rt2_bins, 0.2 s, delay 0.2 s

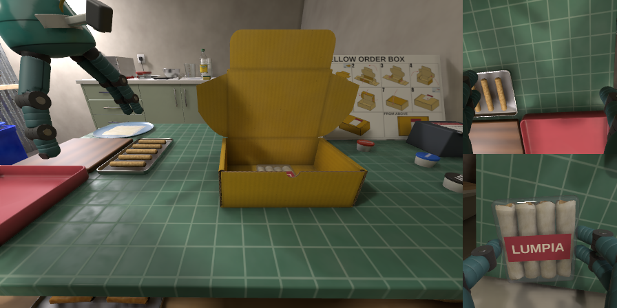R 410 -596 85, 1 0 -100, 97 25 1, 76, tips 0 -49 146, 12 45 147, -12 45 147. L 454 198 150, 9 -13 -99, -98 18 -11, 126, tips 0 75 145, 12 -74 147, -12 -74 146. Base. Head 0 26. Camera 195 0 220, 90 0 -43, 0 -100 0

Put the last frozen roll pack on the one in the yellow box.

0 137 175 130 128 128 160 131 128 128 128 128 128 128 128 128 128 128 128 128 128 128 128 0 128 128 128 128 128 128 128 128 128 128 128 128 128 128
